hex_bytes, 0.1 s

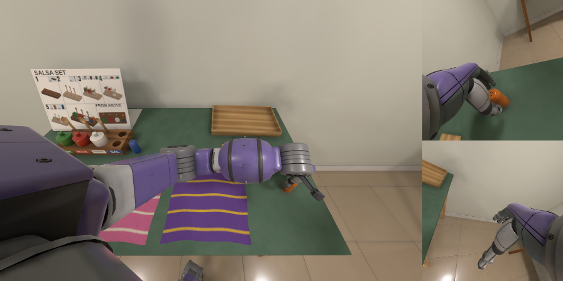R 571 222 58, 0 100 0, 47 0 88, 96, tips 15 -12 123, 21 106 124, 4 106 125, -13 107 122. L 294 474 228, 0 100 0, -87 0 -50, 51, tips 15 -14 124, 24 -79 125, 6 -80 126, -10 -40 66. Base. Head 28 48. Camera 535, 0 74 67, 100 0 0

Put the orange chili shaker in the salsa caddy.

8008008008008008000008008008008008008008008008008008008008008008008008008008C97FE7AF80180084280080184E7F4800800800800800800800800
